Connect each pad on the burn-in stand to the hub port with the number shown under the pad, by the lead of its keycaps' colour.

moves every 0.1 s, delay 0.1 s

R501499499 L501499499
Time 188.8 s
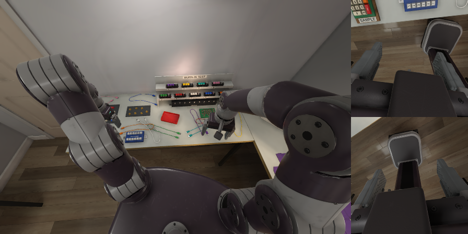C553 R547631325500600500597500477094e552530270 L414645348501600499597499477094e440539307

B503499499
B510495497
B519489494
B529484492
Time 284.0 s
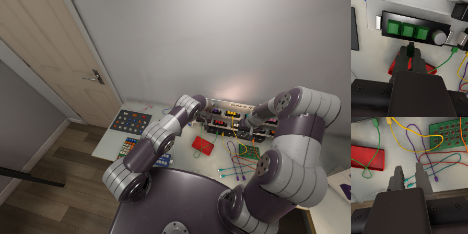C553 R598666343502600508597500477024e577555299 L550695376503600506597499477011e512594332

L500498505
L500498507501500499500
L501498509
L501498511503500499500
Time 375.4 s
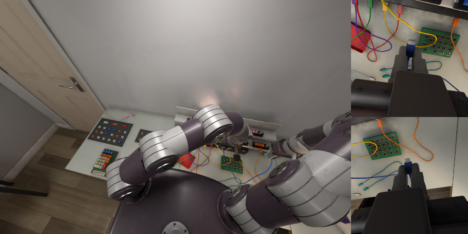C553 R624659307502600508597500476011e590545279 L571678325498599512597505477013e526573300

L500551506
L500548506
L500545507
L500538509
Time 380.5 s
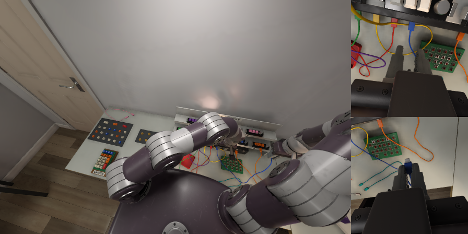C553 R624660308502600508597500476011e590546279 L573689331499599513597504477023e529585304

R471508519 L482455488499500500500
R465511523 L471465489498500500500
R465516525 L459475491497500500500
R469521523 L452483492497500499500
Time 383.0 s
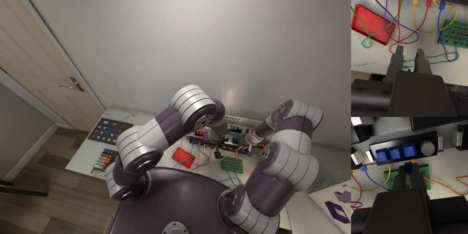C553 R607695335501600508597501476011e591574308 L548668324501600507597501477023e510555300

R502499510502500499500
R502500512
R503500512
R503500515503500499500
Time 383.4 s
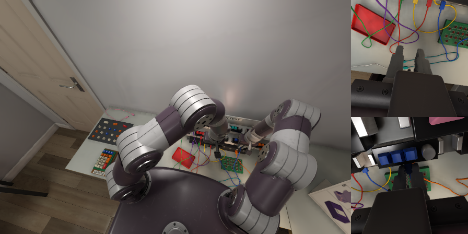C553 R608695338501600508597501476011e591575309 L548668324501600507597501477023e511555301

R504500516
R503500514
R502499509
R501499504502500499500
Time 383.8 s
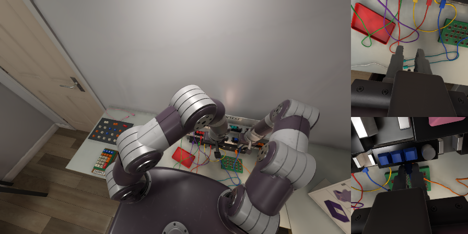C553 R608695339501600508597501477011e591575311 L548667325501600507597501477023e511555302

R500499500501500499500
R499499498500500499500 L499500501
hold
hold
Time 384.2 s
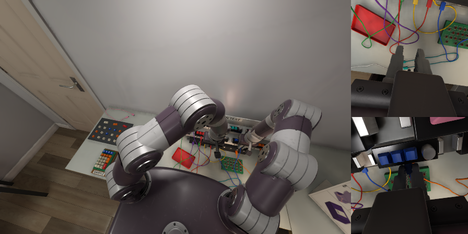C553 R608695336502600508597500477011e591574308 L548668324501600507597501477023e510555300

hold
R499499499
R499499500500500500510
hold
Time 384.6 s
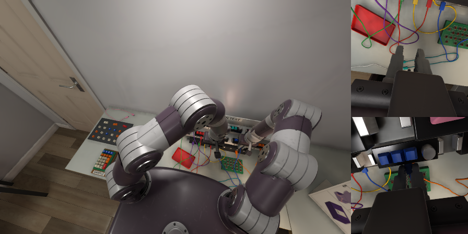C553 R607695336502600508597500477011e591574308 L548668324501600507597501477023e510555300

hold
hold
R498497499
R498491495
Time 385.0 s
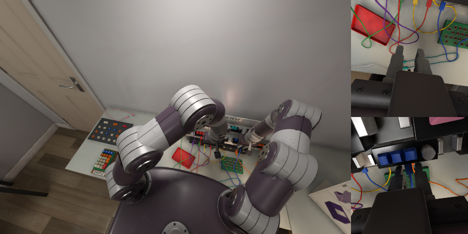C553 R607695336502600508597500477021e591574308 L548668324501600507597501477023e510555300

R497483491
R496471485
R494461480
R493454475
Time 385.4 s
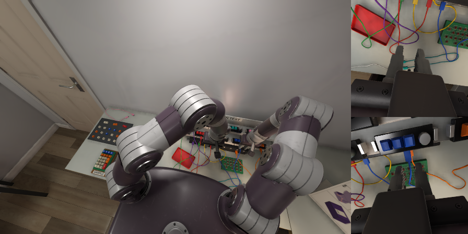C553 R606686332502600509597500477021e589568304 L548668323501600507597501477023e510555300

R492455473
R493463475
R494473479499500500500
R496485487
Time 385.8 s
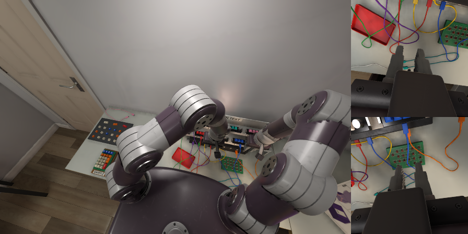C553 R604669322502600509597500477021e584551293 L548668324501600507597501477023e511555300

hold
hold
hold
B499500500
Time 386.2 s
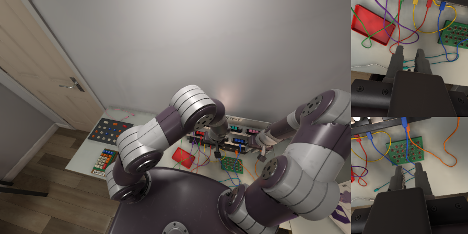C553 R603667320502600508597500477021e582548289 L548668324501600507597501477023e510555300

B493497500
B482492500
B469486500
B459481500
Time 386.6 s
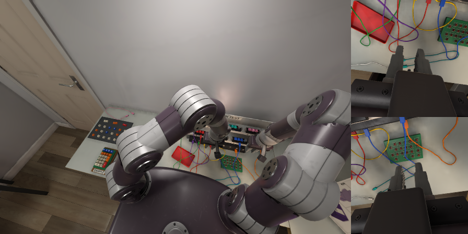C554 R604668318502600508597500477021e583548288 L548668322501600506597500477023e511555299

B450477499
B445474499
B443473500
B445475500
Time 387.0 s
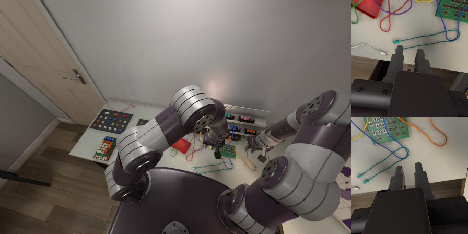C553 R603667320502600508597500477021e582548293 L548668323501600507597501477023e510554303

B449477499
B458481499
B468486500
B480491500
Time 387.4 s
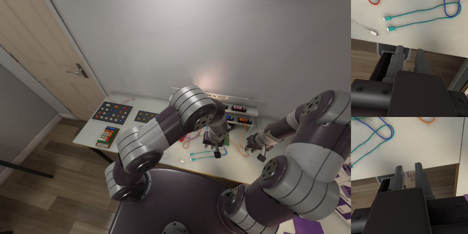C553 R603667321502600509597500477021e582548293 L547668325501600507597501477023e510555304

hold
R499500504
hold
hold
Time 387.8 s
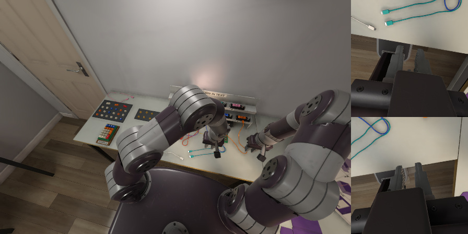C553 R603667320502600508597500477021e582548290 L547668324501600507597501477023e510555301

hold
hold
hold
hold
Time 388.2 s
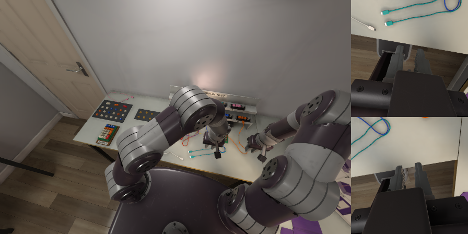C553 R603667320502600508597500477021e582548290 L548668324501600507597501477023e510555301

hold
L489503507500499500500
R497499499500501500500 L478506513501498500500
R487501499500507500500 L467509520501497500500
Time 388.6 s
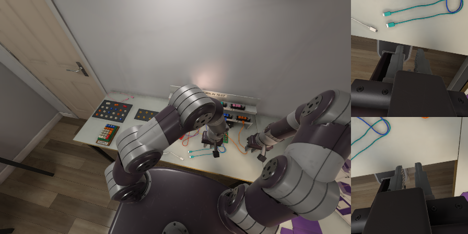C553 R603667320502600508597500477021e582548289 L545669326501600507597501478023e510555301

R474503501500513500500 L461512526501496499500
R461505502500520499500 L457514529501496500500
R451507503500525500500 L455514530501496500500
R447508503500528500500 L455514529502496500500
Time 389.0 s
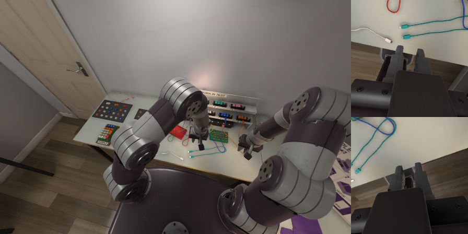C553 R591669321505600507589499455021e577548292 L529675337501600508599500483023e504556309

R446509503500529500500 L455514529502496500500
R446509502500529501500 L455513529502496500500
R446509501500528501500 L456513529502495500500
R445510502500529501500 L456514530501495501500
